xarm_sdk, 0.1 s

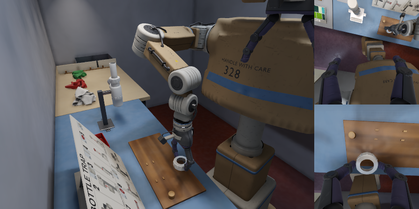R 329 -77 90, 0 0 -100, -25 -97 0, 49, tips 0 -33 146, 0 33 146. L 254 127 471, 0 0 -100, 0 -100 0, 126, tips 0 75 146, 0 -74 147. Base. Camera 716 285 592, -55 -70 -46, -77 63 -3
right.set_servo_cartesian([328.5, -76.6, 89.8, -180.0, 0.1, -14.7])
right.set_gripper_position(334)
right.move_thumb(0.0, -32.7, 145.7)
right.move_index(0.0, 33.4, 146.2)
left.set_servo_cartesian([253.9, 127.0, 471.4, 180.0, 0.2, 0.0])
left.set_gripper_position(850)
left.move_thumb(0.0, 74.5, 146.0)
left.move_index(0.0, -74.0, 146.6)
base.move(0.0, 0.0, 0.0)

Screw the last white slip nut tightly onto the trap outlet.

right.set_servo_cartesian([328.9, -74.5, 89.6, -180.1, 0.1, -14.6])
right.set_gripper_position(235)
right.move_thumb(0.0, -12.1, 139.9)
right.move_index(0.0, 3.3, 137.2)
left.set_servo_cartesian([254.4, 130.0, 471.0, 179.8, 0.2, 0.0])
base.move(-2.0, -6.5, 0.0)
